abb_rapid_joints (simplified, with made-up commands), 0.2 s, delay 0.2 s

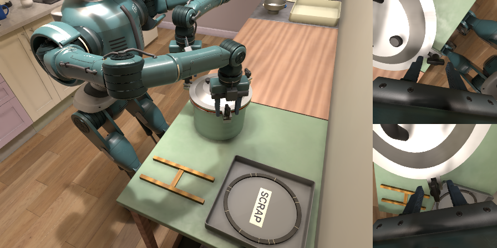R joints 101 16 -105 82 -78 80 123, 502 -42 945, 1 0 -100, 87 50 1, 52. L joints 97 32 -89 130 98 -90 -153, 301 77 974, 0 0 -100, -94 -34 0, 51. Torso joints 370. Base. Camera 671 -633 1486, -34 63 -70, 90 44 -5
T_ROB_R: MoveAbsJ [101.2,16.1,-104.7,81.5,-78.1,80.3,123.1], v10, fine, tool0;
T_ROB_R: g_MoveTo 51.6;
T_ROB_L: MoveAbsJ [97.3,31.9,-88.9,129.6,97.9,-90.0,-152.5], v10, fine, tool0;
T_ROB_L: g_MoveTo 50.8;
Set_torso [370.4];
Set_base [0.0,0.0,0.0];

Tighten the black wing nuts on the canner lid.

T_ROB_R: MoveAbsJ [100.0,16.3,-102.4,81.2,-79.2,82.3,90.9], v50, fine, tool0;
T_ROB_L: MoveAbsJ [104.0,33.8,-85.6,125.5,106.8,-93.0,-136.8], v150, fine, tool0;
Set_base [0.1,-0.1,0.0];
